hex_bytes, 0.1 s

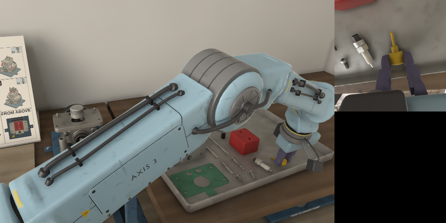R 304 478 634, -9 98 19, 90 0 44, 20. Base. Camera 507, 1 48 88, 100 -3 0

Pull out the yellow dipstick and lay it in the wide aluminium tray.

7F48027FD800800800846800800800
